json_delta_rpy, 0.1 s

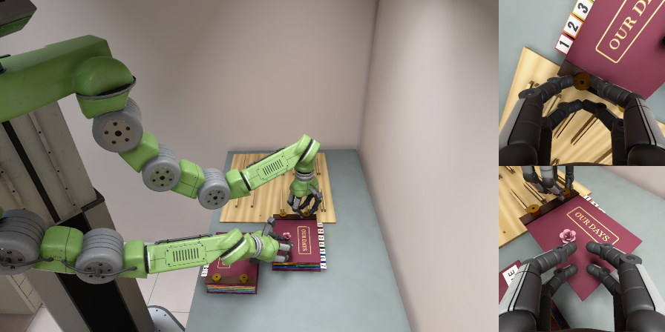R 366 469 69, 0 77 -64, 100 0 0, 12, tips 18 -14 146, 18 14 147, -18 14 147, -18 -14 147. L 311 644 63, 0 0 -100, -34 -94 0, 18, tips 18 16 147, 18 -17 147, -18 -6 142, -18 7 142. Base. Camera 864 -87 904, -61 55 -57, 70 71 -7

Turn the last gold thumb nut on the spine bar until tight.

{"right": {"grip": 0.10}, "left": {"position": {"x": 2.3, "y": 3.0, "z": -0.1}, "rotation": {"roll": 0.0, "pitch": 0.0, "yaw": -11.1}, "grip": 0.02, "thumb": {"thumb_x": 0.1, "thumb_y": 1.6, "thumb_z": 1.1}, "index": {"index_x": 0.0, "index_y": -1.9, "index_z": 0.9}, "middle": {"middle_x": 0.0, "middle_y": -2.2, "middle_z": 1.0}, "ring": {"ring_x": 0.0, "ring_y": 1.7, "ring_z": 1.0}}}
